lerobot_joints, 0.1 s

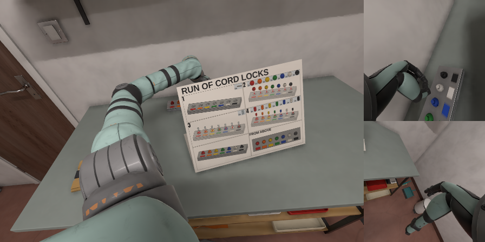R joints 104 82 -65 132 -129 103 -135, 428 -185 278, -1 0 -100, 100 0 -1, 81, tips 13 -10 103, 18 89 104, 3 90 105. L joints 14 81 -5 75 82 -64 46, 479 656 65, 0 0 -100, -84 -55 0, 0, tips 14 -35 90, 16 -42 91, 6 -37 53. Torso joints 228. Base. Head 62 39. Camera 107 77 517, 26 68 -68, 88 -46 -13
{"right_j1.pos": 104.1, "right_j2.pos": 81.8, "right_j3.pos": -64.9, "right_j4.pos": 132.4, "right_j5.pos": -129.4, "right_j6.pos": 102.5, "right_j7.pos": -135.5, "right_grip.pos": 100, "right_thumb_x.pos": 12.6, "right_thumb_y.pos": -10.4, "right_thumb_z.pos": 103.3, "right_index_x.pos": 17.8, "right_index_y.pos": 89.0, "right_index_z.pos": 104.3, "right_middle_x.pos": 3.4, "right_middle_y.pos": 89.6, "right_middle_z.pos": 105.3, "left_j1.pos": 14.0, "left_j2.pos": 81.3, "left_j3.pos": -4.6, "left_j4.pos": 75.0, "left_j5.pos": 81.7, "left_j6.pos": -64.1, "left_j7.pos": 46.2, "left_grip.pos": 0, "left_thumb_x.pos": 13.5, "left_thumb_y.pos": -35.2, "left_thumb_z.pos": 90.4, "left_index_x.pos": 16.4, "left_index_y.pos": -42.0, "left_index_z.pos": 91.4, "left_middle_x.pos": 5.8, "left_middle_y.pos": -37.5, "left_middle_z.pos": 52.6, "t1.pos": 227.9, "forward.pos": 0.0, "left.pos": 0.0, "turn_left.pos": 0.0, "pan.pos": 62.5, "tilt.pos": 39.4}

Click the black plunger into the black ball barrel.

{"right_j1.pos": 104.0, "right_j2.pos": 81.8, "right_j3.pos": -64.9, "right_j4.pos": 132.3, "right_j5.pos": -129.4, "right_j6.pos": 102.4, "right_j7.pos": -135.5, "right_grip.pos": 100, "right_thumb_x.pos": 12.6, "right_thumb_y.pos": -10.3, "right_thumb_z.pos": 103.3, "right_index_x.pos": 17.8, "right_index_y.pos": 89.0, "right_index_z.pos": 104.3, "right_middle_x.pos": 3.4, "right_middle_y.pos": 89.6, "right_middle_z.pos": 105.3, "left_j1.pos": 8.7, "left_j2.pos": 83.9, "left_j3.pos": -1.1, "left_j4.pos": 75.9, "left_j5.pos": 84.9, "left_j6.pos": -62.9, "left_j7.pos": 44.5, "left_grip.pos": 0, "left_thumb_x.pos": 16.6, "left_thumb_y.pos": -46.2, "left_thumb_z.pos": 82.4, "left_index_x.pos": 19.4, "left_index_y.pos": -32.0, "left_index_z.pos": 83.4, "left_middle_x.pos": 5.8, "left_middle_y.pos": -38.5, "left_middle_z.pos": 50.6, "t1.pos": 227.9, "forward.pos": 0.0, "left.pos": 0.2, "turn_left.pos": 0.0, "pan.pos": 62.4, "tilt.pos": 39.4}
